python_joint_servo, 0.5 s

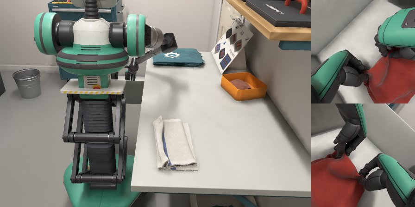R joints 76 34 -112 81 32 -29 76, 543 -101 636, -5 10 -99, 97 25 -2, 0, tips 16 39 124, 22 52 126, 9 52 125, -13 47 122, -28 48 109. L joints 60 4 -67 42 56 -58 21, 553 -11 638, -44 -8 -89, -87 29 40, 0, tips 16 -40 124, 23 -53 126, 3 -47 125, -13 -47 121, -28 -49 110. Torso joints 221. Base. Camera -1211 -278 1520, 86 -1 -51, 0 -100 2
right.servo_j([1.327, 0.599, -1.947, 1.422, 0.558, -0.514, 1.329])
right.gripper.move(0.000)
right.move_thumb(0.016, 0.039, 0.124)
right.move_index(0.022, 0.052, 0.126)
right.move_middle(0.009, 0.052, 0.125)
right.move_ring(-0.013, 0.047, 0.122)
right.move_little(-0.028, 0.048, 0.109)
left.servo_j([1.042, 0.070, -1.162, 0.742, 0.975, -1.004, 0.371])
left.gripper.move(0.000)
left.move_thumb(0.016, -0.040, 0.124)
left.move_index(0.023, -0.053, 0.126)
left.move_middle(0.003, -0.047, 0.125)
left.move_ring(-0.013, -0.047, 0.121)
left.move_little(-0.028, -0.049, 0.110)
torso.move(0.221)
base.move(0.000, 0.000, 0.000)

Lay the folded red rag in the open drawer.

right.servo_j([1.339, 0.583, -1.968, 1.398, 0.561, -0.499, 1.343])
right.move_thumb(0.022, 0.081, 0.098)
right.move_index(0.018, 0.026, 0.113)
right.move_middle(0.005, 0.039, 0.118)
right.move_little(-0.028, 0.049, 0.109)
left.servo_j([1.051, 0.048, -1.157, 0.693, 0.979, -0.987, 0.348])
left.move_thumb(0.022, -0.083, 0.098)
left.move_index(0.017, -0.023, 0.111)
left.move_middle(0.006, -0.034, 0.118)
left.move_ring(-0.013, -0.047, 0.122)
torso.move(0.220)
